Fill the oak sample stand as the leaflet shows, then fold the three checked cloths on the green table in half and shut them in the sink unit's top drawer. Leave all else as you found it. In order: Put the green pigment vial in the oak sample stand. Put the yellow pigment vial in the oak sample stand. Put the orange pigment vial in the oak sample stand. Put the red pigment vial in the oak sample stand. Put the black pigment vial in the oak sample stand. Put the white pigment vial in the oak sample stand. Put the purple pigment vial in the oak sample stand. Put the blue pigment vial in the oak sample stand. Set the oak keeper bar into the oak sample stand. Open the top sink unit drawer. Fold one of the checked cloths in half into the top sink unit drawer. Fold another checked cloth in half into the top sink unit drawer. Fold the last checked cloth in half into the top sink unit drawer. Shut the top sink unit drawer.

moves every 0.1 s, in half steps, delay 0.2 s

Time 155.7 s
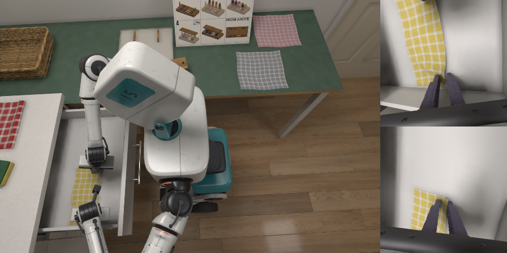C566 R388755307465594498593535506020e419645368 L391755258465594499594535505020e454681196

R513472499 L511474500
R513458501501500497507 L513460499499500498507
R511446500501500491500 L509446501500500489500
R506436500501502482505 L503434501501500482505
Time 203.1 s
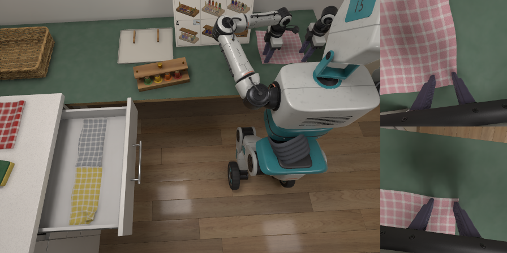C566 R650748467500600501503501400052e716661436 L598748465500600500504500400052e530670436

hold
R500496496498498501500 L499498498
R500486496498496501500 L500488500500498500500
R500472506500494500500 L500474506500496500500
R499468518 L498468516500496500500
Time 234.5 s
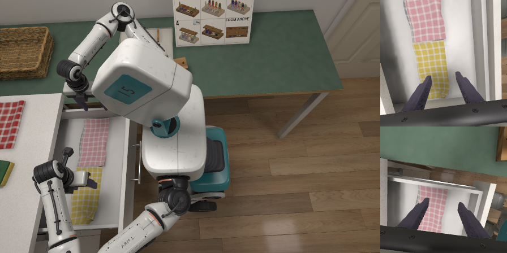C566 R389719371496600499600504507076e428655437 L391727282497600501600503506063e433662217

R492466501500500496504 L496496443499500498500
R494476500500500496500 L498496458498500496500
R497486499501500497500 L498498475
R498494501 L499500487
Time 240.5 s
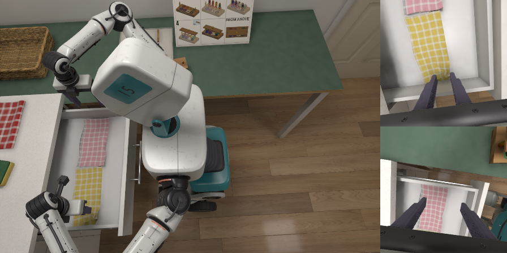C566 R387711371500600500600500507090e427653434 L392730264499600500600501506036e441667208

L505480513
L502490506
hold
hold
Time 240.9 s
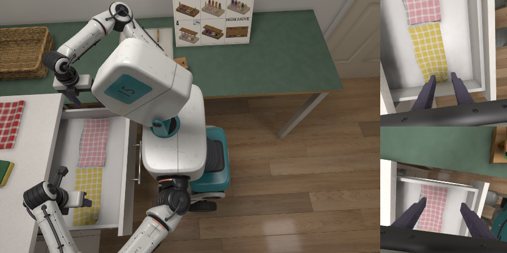C566 R387711371500600500600500507090e427653434 L394723268499600500600501506040e440665209

hold
hold
B493500500
B481500500
B467500500
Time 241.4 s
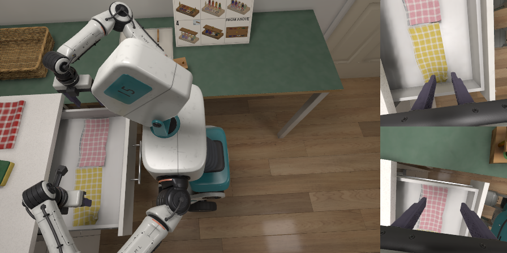C566 R388711371500600500600500507090e428653434 L394723269500600500600500506040e441665209

L504498500500500500500 B455500499
B447500499
B443500500
L500500500 B442500500
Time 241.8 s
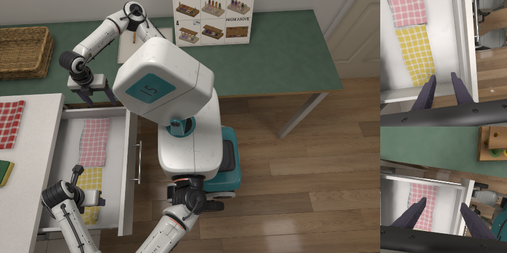C566 R403711372500600500600500506090e441653434 L410723269500600500600500506040e453665210

B445500499
B452500499
B462500500
B475500500
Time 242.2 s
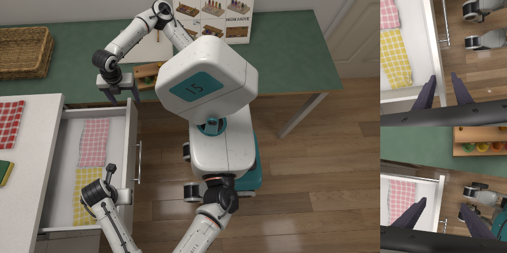C566 R429711373500600500600500506090e467653436 L436723271500600500600500506040e478665211

B489500500
hold
hold
hold
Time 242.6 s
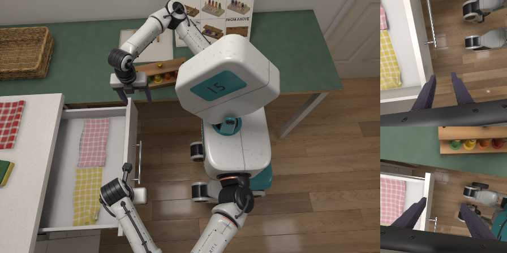C566 R438711373500600500600500506090e479653436 L445723271500600500600500506040e491665212

hold
hold
L501504513500500506500
L503510529499500513500
L507514543498500522500
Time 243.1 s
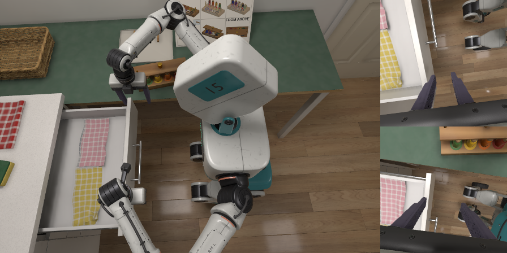C566 R438711373500600500600500506090e479653436 L444723271499600500600501506040e490665212

L507518553497500529500
L509520557497500529500
L507520558499500529497
L507518558500500530497e477476533
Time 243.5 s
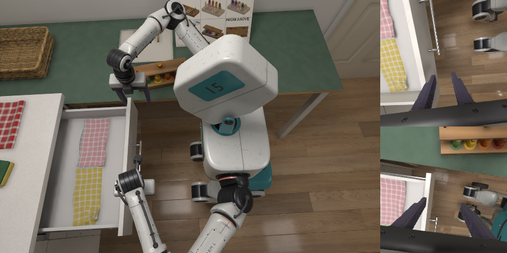C566 R438711373500600500600500506090e479653436 L446726280483599499598517506040e489663213

L509518559500500530500e471470545
L509518559499500529500
L509518557499500529500
L509518559499500529500
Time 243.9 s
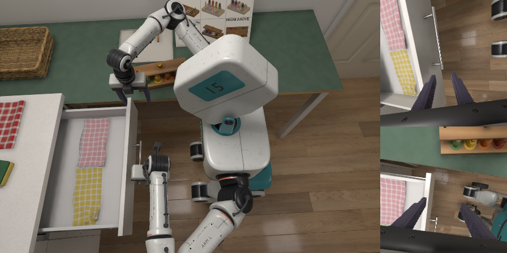C566 R438711373500600500600500506090e479653436 L448731294458591497591542506038e481657225

L509516559497500529500
L503518555498500531500
L497524551500500530500
L482532536500500526500
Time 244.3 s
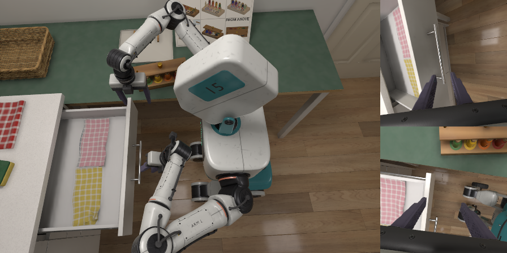C566 R438711373500600500600500506090e479653436 L450735308438578495578562504037e470653248

L465538519498500522500e475522571
L455538506498500516500
L454536498500500511500
L459532495
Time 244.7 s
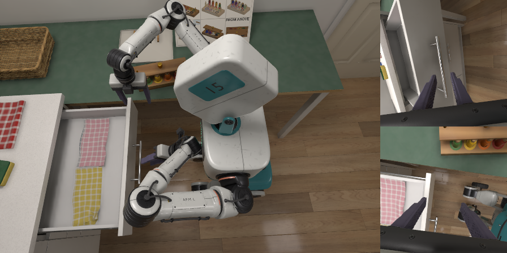C566 R438711373500600500600500506090e479653436 L445743314424565495565576504037e464657265

L469526498
L480518498
L488510498
hold
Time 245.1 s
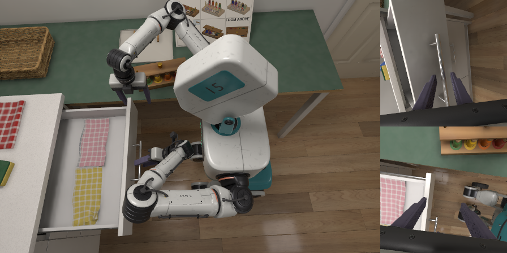C566 R438711373500600500600500506090e479653436 L436749314422562495562578504037e462662264

hold
L500500500
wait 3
L500500500500500500463
hold
hold
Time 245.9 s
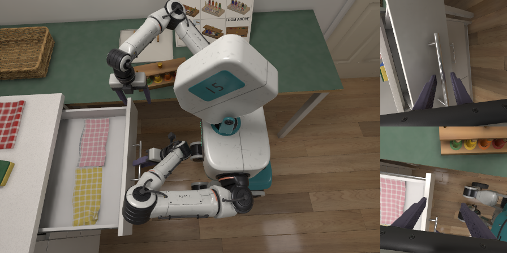C566 R438711373500600500600500506090e479653436 L435750314422562495562578504037e462662264

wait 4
L502502499500500500500
hold
hold
L499502498
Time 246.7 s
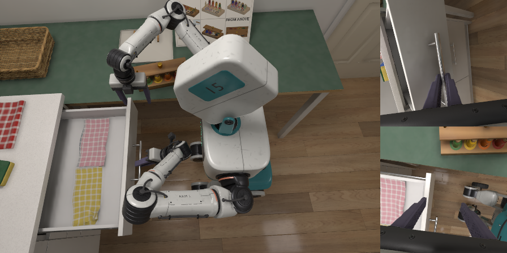C566 R438711373500600500600500506090e479653436 L435750314422562495562578504012e462662264

L496502500
L488502498
L480502498
L471502497
L464502496
L459502495e505494485
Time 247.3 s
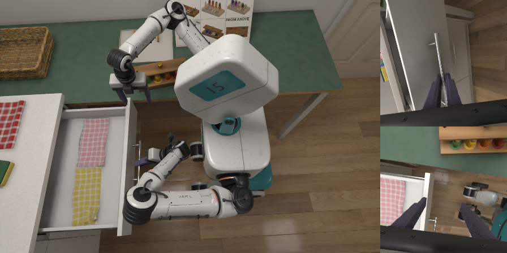C566 R438711373500600500600500506090e479653436 L433750314422562495562578504012e462662262

L455502495
L450502495
L448502494
L446502494
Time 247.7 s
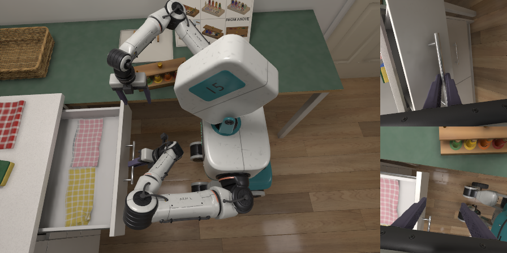C566 R438711373500600500600500506090e479653436 L425750313422562495562578504012e463661259

L448502494
L448502494
L448502494e500502496
L448502494
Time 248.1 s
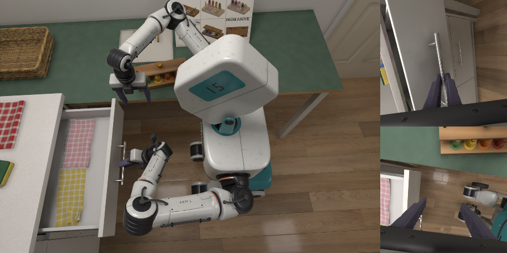C566 R438711373500600500600500506090e479653436 L414750313422562495562578504012e463662256

L448502494
L448502494
L448502494
L450502495
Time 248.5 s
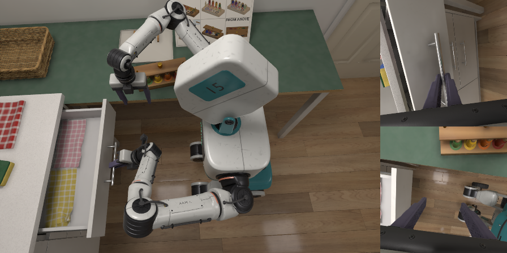C566 R438711373500600500600500506090e479653436 L405750312422562495562578504012e463662256

L450502495
L450502495e493528488
L449502493
L449502493
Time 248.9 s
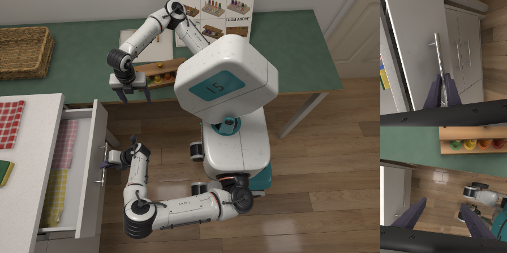C566 R438711373500600500600500506090e479653436 L393750311422563495562578504012e462667254

L448502494
L449502493
L450502495
L449502493
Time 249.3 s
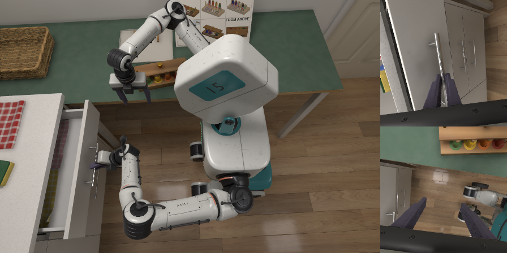C566 R438711373500600500600500506090e479653436 L382750311422563495562578504012e460670255

L449502493
L449502493
L449500493
L449500493
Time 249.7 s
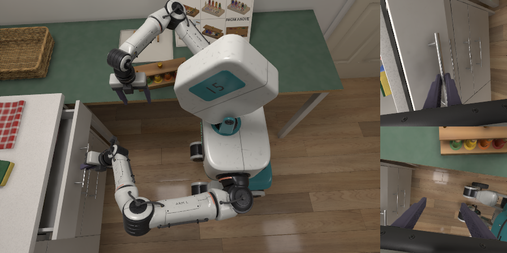C566 R438711373500600500600500506090e479653436 L371750310422563495563578504012e459673257

L449500493e493528509
L454500493e491532510
L456500492e493526514
L460500493e496514517
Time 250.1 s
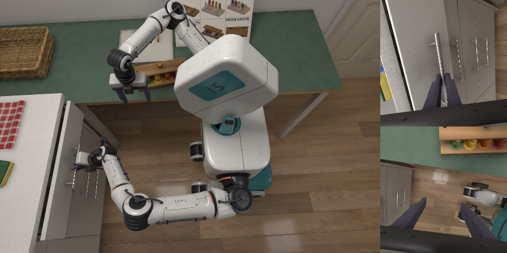C566 R438711373500600500600500506090e479653436 L360750309422563495563578504012e457679260

L465500495
L474500494
L478500494
L485500495
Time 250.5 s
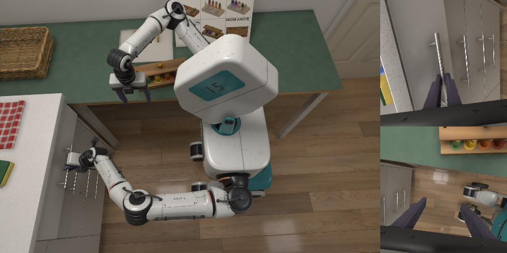C566 R438711373500600500600500506090e479653436 L353750309422563495563578504012e457682264

L490500496
hold
hold
hold
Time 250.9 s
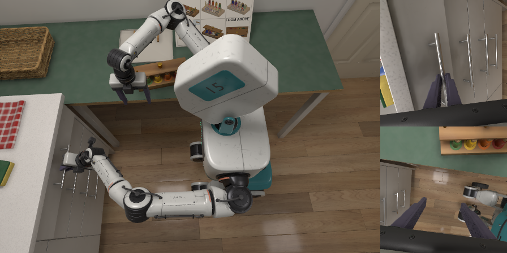C566 R438711373500600500600500506090e479653436 L351750309422563495563578504012e456683265

L494500496
L491500495
L490500496
L490500496
L490500496
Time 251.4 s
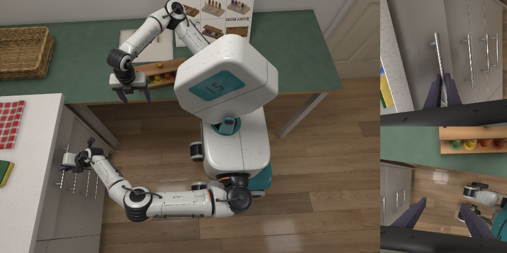C566 R438711373500600500600500506090e479653436 L350750309422563495562578504012e456683265

L491502495
L494502496
L496502495
L496502495
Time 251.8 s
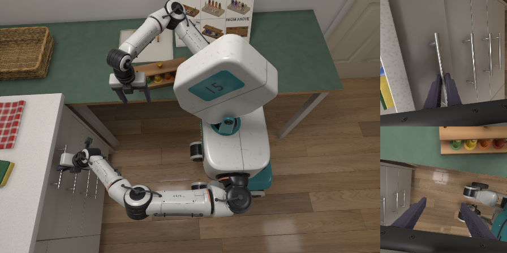C566 R438711373500600500600500506090e479653436 L347750308422562495562578504012e456684267

L497502497
L496502495
L493502494
L491502495
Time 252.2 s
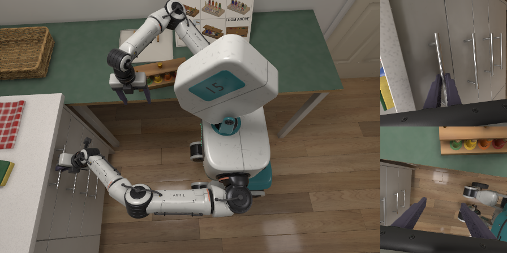C566 R438711373500600500600500506090e479653436 L346750308422562495562578504012e456686268

L487502495
hold
L499502498
hold
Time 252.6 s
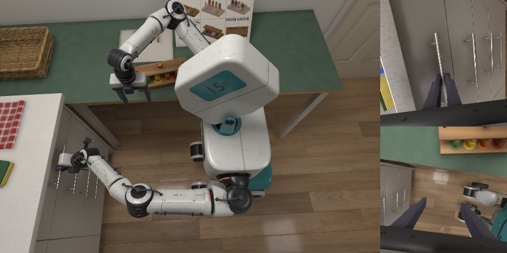C566 R439711373500600500600500506090e479653436 L346750308422563495562578504012e456686269

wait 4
L500500500500500500500
hold
hold
hold
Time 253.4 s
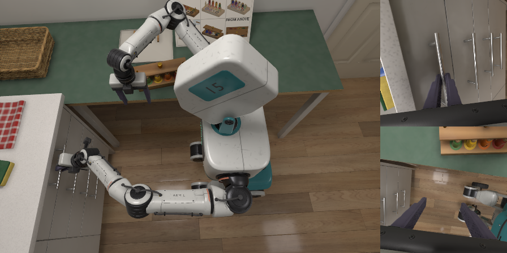C566 R438711373500600500600500506090e479653436 L346750308422562495562578504012e456686268

L500500500500500500522
hold
hold
hold
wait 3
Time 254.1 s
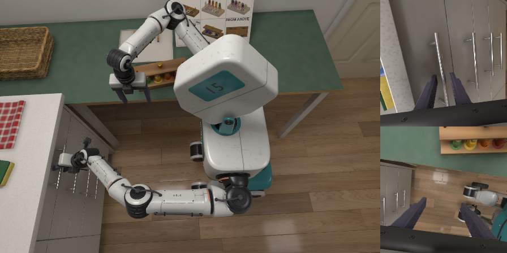C566 R438711373500600500600500506090e479653436 L346750308422562495562578504034e456686268

hold
L506496500
L516488498500498500500
L530474499
L545464503500500500505
L556456500
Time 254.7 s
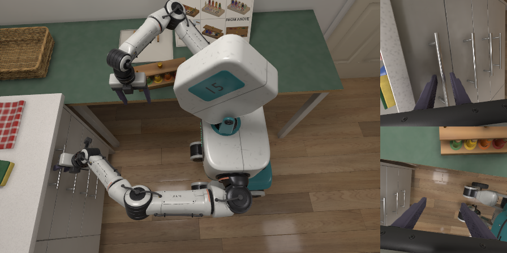C566 R438711373500600500600500506090e479653436 L348748308422562495562578504034e456682265

L564452497501498497521
L570454491500498496500e521444461
L571458483500500494517e525444457
L571460479501500491500e528452454
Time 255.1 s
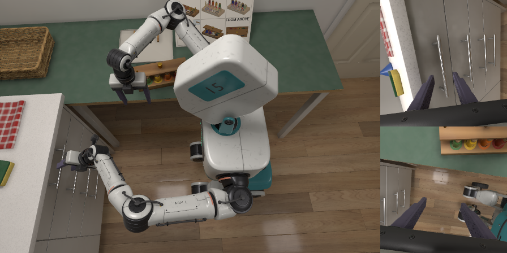C566 R438711373500600500600500506090e479653436 L361738308422562495562578505055e460670255

L571462479501500491517e531458455
L571462477501500491500
L571460477501500491517
L571460479501500491500
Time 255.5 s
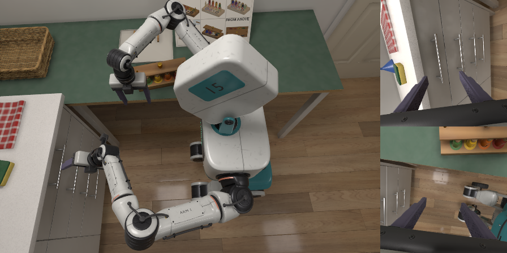C566 R438711373500600500600500506090e479653436 L377729303425566495566575505089e467661244

L571462479498498490516
L569464478498498490500e539466469
L563466480501500491505e539470469
L548474485
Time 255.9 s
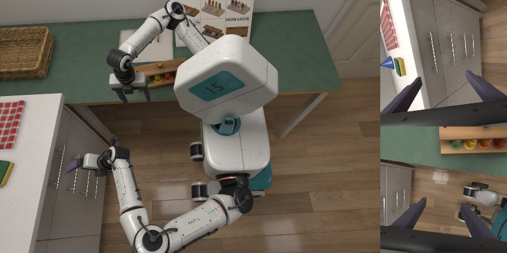C566 R438711373500600500600500506090e479653436 L391721299429570495570572505123e473656237

L528484490500500496500
L513494495
hold
hold
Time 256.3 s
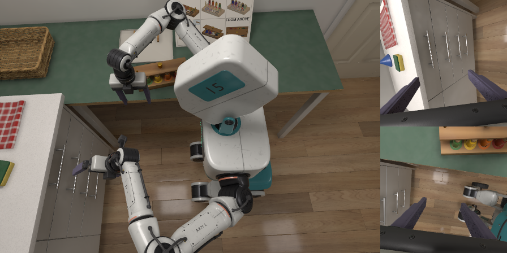C566 R438711373500600500600500506090e479653436 L402715295432573496573568505128e480651231

hold
hold
hold
hold
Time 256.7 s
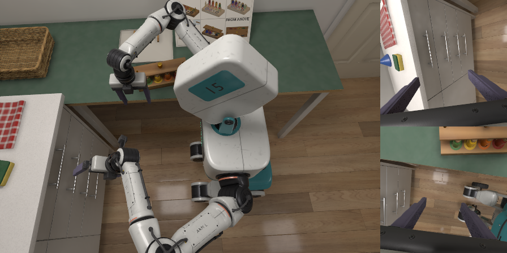C566 R438711373500600500600500506090e479653436 L402715295432573495573568505128e480651231

hold
hold
hold
hold
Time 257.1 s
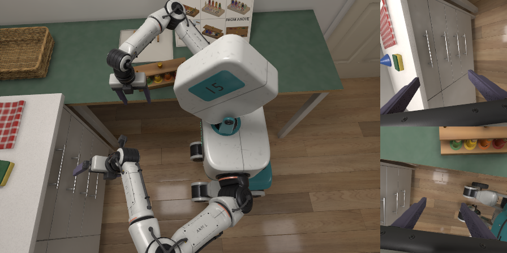C566 R438711373500600500600500506090e479653436 L402715295432573495573568505128e480651231

done
